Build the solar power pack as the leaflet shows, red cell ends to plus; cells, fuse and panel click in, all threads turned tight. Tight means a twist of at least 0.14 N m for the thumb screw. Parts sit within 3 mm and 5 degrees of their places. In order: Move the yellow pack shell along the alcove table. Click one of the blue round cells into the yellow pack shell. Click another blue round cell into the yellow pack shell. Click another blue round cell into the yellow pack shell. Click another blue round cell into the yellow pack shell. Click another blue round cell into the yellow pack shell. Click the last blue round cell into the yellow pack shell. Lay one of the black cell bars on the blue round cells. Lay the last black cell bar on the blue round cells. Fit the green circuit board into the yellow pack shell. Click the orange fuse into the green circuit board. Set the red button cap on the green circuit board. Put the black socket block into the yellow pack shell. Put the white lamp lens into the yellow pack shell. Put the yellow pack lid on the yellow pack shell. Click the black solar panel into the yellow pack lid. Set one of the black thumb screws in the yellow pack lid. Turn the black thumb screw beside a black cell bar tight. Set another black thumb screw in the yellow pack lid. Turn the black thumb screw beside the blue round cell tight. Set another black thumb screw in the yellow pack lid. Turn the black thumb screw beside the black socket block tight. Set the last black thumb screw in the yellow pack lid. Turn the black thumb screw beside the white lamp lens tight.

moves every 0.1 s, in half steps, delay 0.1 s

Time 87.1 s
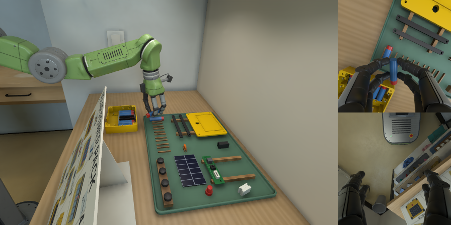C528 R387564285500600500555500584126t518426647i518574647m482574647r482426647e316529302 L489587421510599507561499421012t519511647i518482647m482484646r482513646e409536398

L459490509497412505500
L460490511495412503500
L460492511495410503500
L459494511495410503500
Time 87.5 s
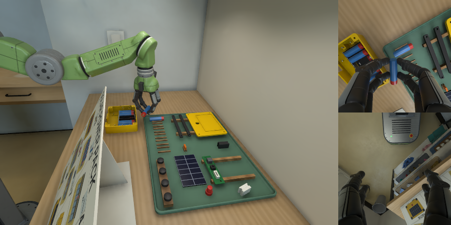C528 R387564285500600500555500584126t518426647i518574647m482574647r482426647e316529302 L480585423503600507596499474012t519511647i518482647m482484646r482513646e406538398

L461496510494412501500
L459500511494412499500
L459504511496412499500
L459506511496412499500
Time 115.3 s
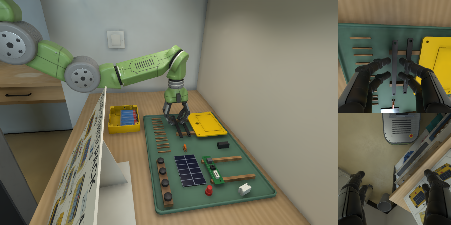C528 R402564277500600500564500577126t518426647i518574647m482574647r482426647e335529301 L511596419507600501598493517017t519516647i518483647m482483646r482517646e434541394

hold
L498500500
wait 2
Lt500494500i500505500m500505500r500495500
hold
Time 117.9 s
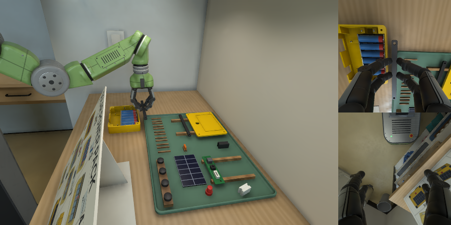C528 R402564277500600500564500577126t518426647i518574647m482574647r482426647e335529301 L473587430503600501598497520007t519510647i518488646m482488646r482511646e410544391

L444516518500498504500
L463512510
L479506506
hold
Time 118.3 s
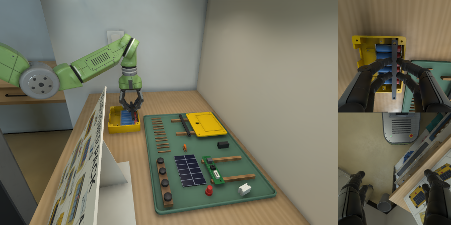C528 R402564277500600500564500577126t518426647i518574647m482574647r482426647e335529301 L463590433501600500598499521007t519510647i518488646m482488646r482511646e403546389

hold
hold
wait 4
L498512498
L498524498500502500500
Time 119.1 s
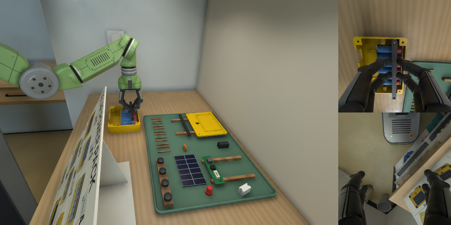C528 R402564277500600500564500577126t518426647i518574647m482574647r482426647e335529301 L462590434500600500598500521007t519510647i518488646m482488646r482511646e402546389

L498526498
L498520500
L498510500
hold
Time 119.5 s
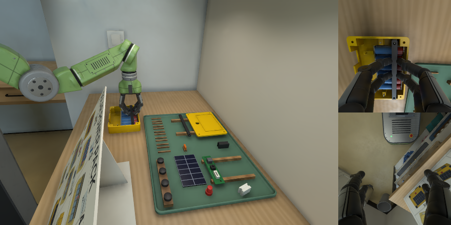C528 R402564277500600500564500577126t518426647i518574647m482574647r482426647e335529301 L462595433500600500598500520007t519510647i518488646m482488646r482511646e402548388

hold
Lt500493497i500510496m500510496r500491496
Lt500498499i500504499m500503499r500497499
Lt500501500i500499500m500499500r500501500
Lt500501500m500499500r500501500
Lt500502500i500498500m500498500r500502500
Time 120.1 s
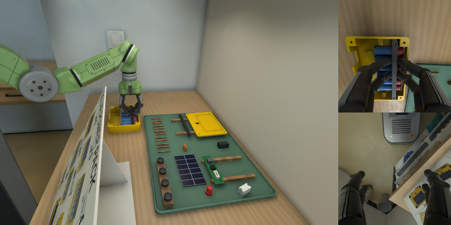C528 R402564277500600500564500577126t518426647i518574647m482574647r482426647e335529301 L462595433500600500598500520008t519512647i518487647m482487647r482512646e402548388

Lt500502500i500497500m500498500r500502500
Lt500503500i500496500m500497500r500503500
Lt500503500i500496500m500499500r500503500
Lt500504500i500496500r500504500
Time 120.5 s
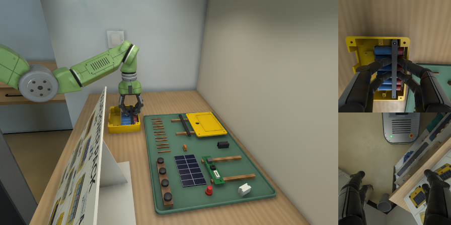C528 R402564277500600500564500577126t518426647i518574647m482574647r482426647e335529301 L462595433500600500598500520012t519513646i518485646m482485647r482513646e402548388

hold
L498498500i500498501r500504501
L498486500r500504501
L502470498t500499500r500504501
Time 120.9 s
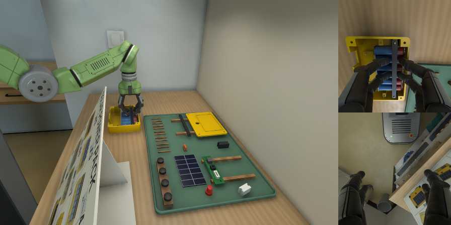C528 R402564277500600500564500577126t518426647i518574647m482574647r482426647e335529301 L462595433500600500598500520019t519517646i518482646m482484647r482515645e402548388

L519460496500502498500t500499500i500502500r500501500
L539458490m500499500r500499500
L568466483500502496500
L591476480501502494500i500501500
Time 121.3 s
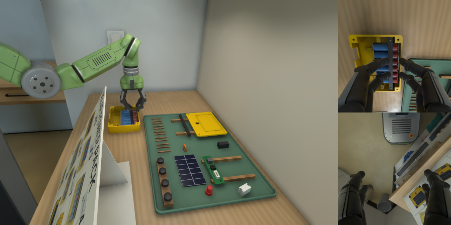C528 R402564277500600500564500577126t518426647i518574647m482574647r482426647e335529301 L466588432501600500598499519018t519516646i518482647m482484647r482518646e405545389

L603486477501502494500t500501500
L603492475501502492500
L603496475501502492500
L603500475501502492500
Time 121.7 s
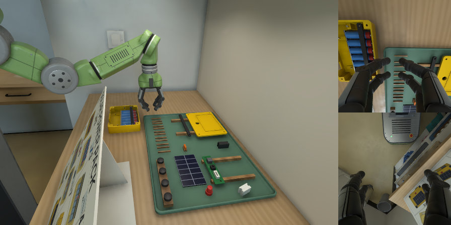C528 R402564277500600500564500577126t518426647i518574647m482574647r482426647e335529301 L487585428505600501598495518017t519517646i518483647m482483647r482517646e418543394

L603506475501502490500
L599512477501502490500
L585512481501502492500
L564510485501502492500
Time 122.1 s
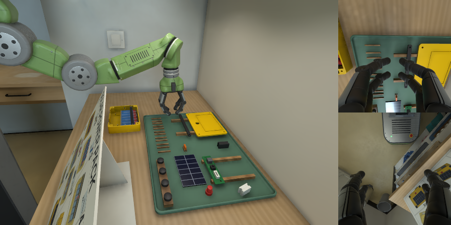C528 R402564277500600500564500577126t518426647i518574647m482574647r482426647e335529301 L510586423509600502598491516018t519517646i518483647m482483647r482517646e433539396

L539506490
L521502494
L506500499
hold
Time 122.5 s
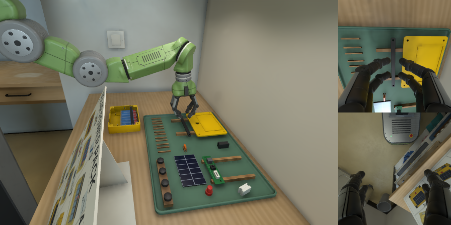C528 R402564277500600500564500577126t518426647i518574647m482574647r482426647e334529301 L520588421511599502598489515018t519517646i518483647m482483647r482517646e440537396

hold
L498498500
hold
hold
hold
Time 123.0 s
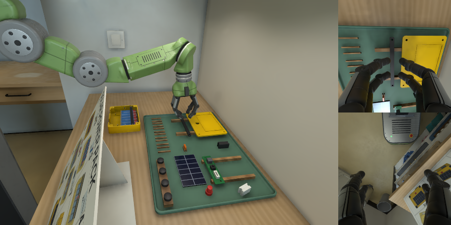C528 R402564277500600500564500577126t518426647i518574647m482574647r482426647e335529301 L520588420512599502598488515018t519517646i518483647m482483647r482517646e440537396

L496510502
L494524501500498500500
L494534501
L496536502500498498500
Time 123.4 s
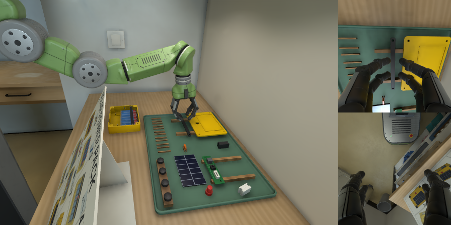C528 R402564277500600500564500577126t518426647i518574647m482574647r482426647e335529301 L520592421512599502598488516018t519517646i518483647m482483647r482517646e440538396

L496530502
L496520500
hold
L498500500500500500500
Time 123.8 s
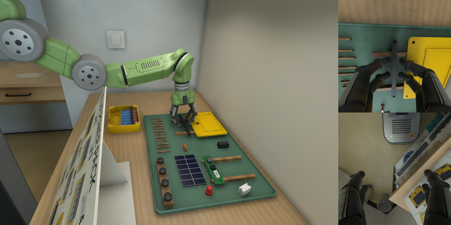C528 R402564277500600500564500577126t518426647i518574647m482574647r482426647e335529301 L520598421512599502598488517018t519517646i518483647m482483647r482517646e439540396

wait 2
Lt500498500i500503500m500503500r500498500
Lt500496500i500505500m500505500r500496500
Li500505500m500505500
Lt500496500i500505500m500505500r500496500
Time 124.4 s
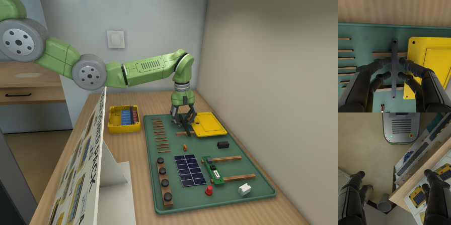C528 R402564277500600500564500577126t518426647i518574647m482574647r482426647e335529301 L520598421512599502598488517014t519515646i518485647m482485647r482515646e439539396

Lt500496500i500506500m500503500r500496500
Lt500498499i500505498m500505498r500496499
Lt500495497i500510495m500510495r500491496
Lt500492496i500514493m500514493r500487494
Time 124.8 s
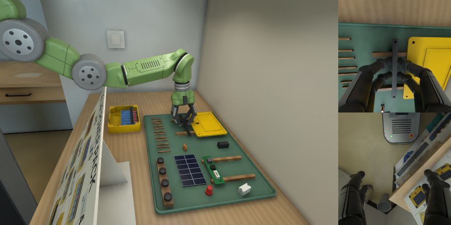C528 R402564277500600500564500577126t518426647i518574647m482574647r482426647e335529301 L520598421512599502598488517009t519513647i518488648m482488647r482513647e439539396

Li500512494m500513494
L496492500m500512495
L496486500i500511495
L498472500
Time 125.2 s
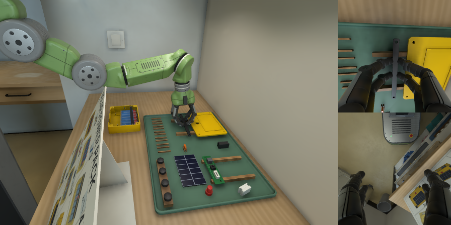C528 R402564277500600500564500577126t518426647i518574647m482574647r482426647e335529301 L520598421512599502598488517007t519513646i518489646m482489646r482512646e439540396

L496458500
L486452502
L467456504500500502500
L439466509500498504500
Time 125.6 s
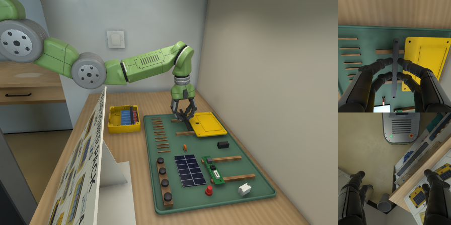C528 R402564277500600500564500577126t518426647i518574647m482574647r482426647e335529301 L519590421512599502598487517007t519513646i518489646m482489646r482512646e438538396

L412474514499498506500
L398484517499498506500
L396490516497498508500
L396496516497498508500
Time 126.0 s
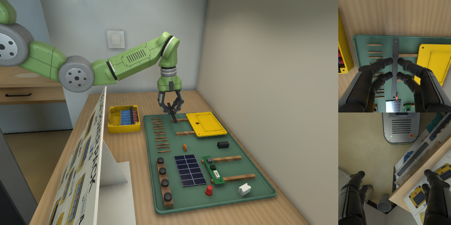C528 R402564277500600500564500577126t518426647i518574647m482574647r482426647e335529301 L503585424510599502598490518007t519513646i518489646m482489646r482512646e427542394

L396502516499498508500
L396508516499498508500
L396510516499498508500
L396516516499498508500
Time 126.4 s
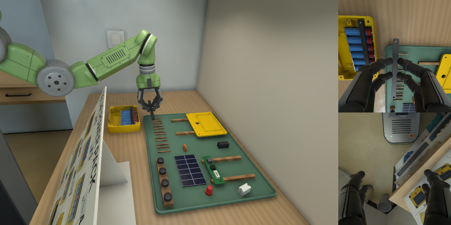C528 R402564277500600500564500577126t518426647i518574647m482574647r482426647e335529301 L481585427506600501598494519007t519513646i518489646m482489646r482512646e412545391

L400520515499500508500
L416520513499500508500
L434516511499498506500
L457512507
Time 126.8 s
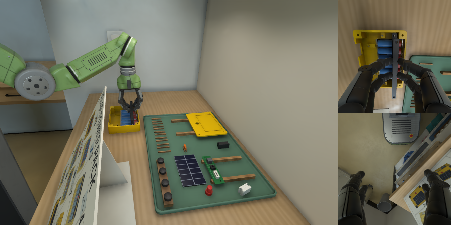C528 R402564277500600500564500577126t518426647i518574647m482574647r482426647e335529301 L461588430502600500598498520007t519513646i518489646m482489646r482512646e400546386

L473508505
L488502503500500502500
hold
L498500500
